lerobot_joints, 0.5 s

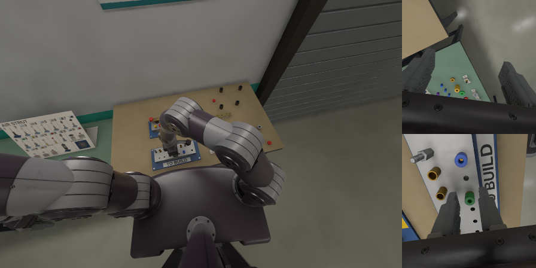R joints -51 42 41 77 0 20 -47, 312 120 78, 0 0 -100, -99 -14 0, 30. L joints 91 8 13 124 0 36 -28, 56 485 308, 0 -1 -100, -89 45 -1, 94. Torso joints 866. Base. Camera 4 -2 872, 46 -5 -89, -9 -100 0
{"right_j1.pos": -50.7, "right_j2.pos": 42.0, "right_j3.pos": 40.5, "right_j4.pos": 77.0, "right_j5.pos": -0.4, "right_j6.pos": 20.2, "right_j7.pos": -47.3, "right_grip.pos": 32, "left_j1.pos": 90.9, "left_j2.pos": 7.6, "left_j3.pos": 12.9, "left_j4.pos": 124.0, "left_j5.pos": 0.3, "left_j6.pos": 36.0, "left_j7.pos": -28.1, "left_grip.pos": 100, "t1.pos": 865.8, "forward.pos": 0.0, "left.pos": 0.0, "turn_left.pos": 0.0}

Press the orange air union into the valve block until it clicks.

{"right_j1.pos": -31.1, "right_j2.pos": 30.2, "right_j3.pos": 49.6, "right_j4.pos": 93.7, "right_j5.pos": -0.7, "right_j6.pos": 6.3, "right_j7.pos": -66.4, "right_grip.pos": 32, "left_j1.pos": 90.9, "left_j2.pos": 7.7, "left_j3.pos": 12.8, "left_j4.pos": 123.9, "left_j5.pos": 0.3, "left_j6.pos": 36.0, "left_j7.pos": -28.1, "left_grip.pos": 100, "t1.pos": 865.8, "forward.pos": 0.0, "left.pos": 0.0, "turn_left.pos": 0.0}
